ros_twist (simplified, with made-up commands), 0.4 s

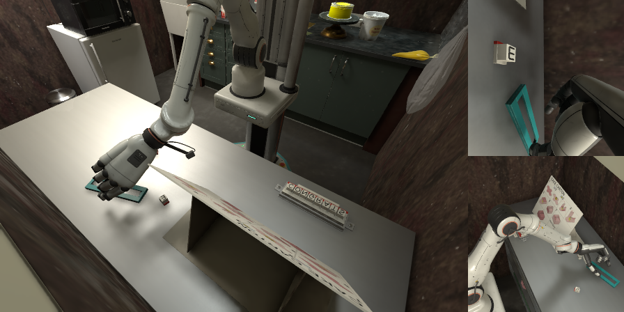R 752 -40 47, 29 -71 -64, 93 36 3, 44, tips 21 22 176, 21 111 178, 9 62 105, -14 57 94, -30 55 84. Base. Camera 869 496 585, -57 -40 -72, -58 81 1

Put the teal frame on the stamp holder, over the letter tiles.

twist: {linear: {x: -0.007, y: -0.007, z: -0.062}, angular: {x: -0.01, y: -0.02, z: 0.02}}
gripper: {position: 0.044}
thumb: {thumb_x: 0.000, thumb_y: 0.000, thumb_z: 0.000}
index: {index_x: 0.000, index_y: 0.000, index_z: 0.000}
middle: {middle_x: 0.000, middle_y: 0.000, middle_z: 0.000}
ring: {ring_x: 0.000, ring_y: 0.000, ring_z: 0.000}
little: {little_x: 0.000, little_y: 0.000, little_z: 0.000}
cmd_vel: {linear: {x: 0.000, y: 0.000}, angular: {z: 0.000}}
